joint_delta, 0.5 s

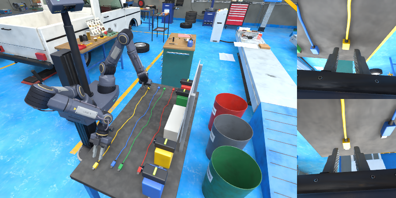R joints 54 39 46 121 -98 76 143, 368 -429 892, 0 -58 -82, 100 0 0, 30. L joints -27 40 -40 124 -63 34 143, 363 360 891, 0 57 -82, -100 -1 0, 30. Torso joints 540. Base. Camera 807 -785 1665, -28 75 -60, 93 36 0

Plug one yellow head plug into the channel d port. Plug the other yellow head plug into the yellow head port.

R519535462480443469498500 L534563475487454429544500 B500500500
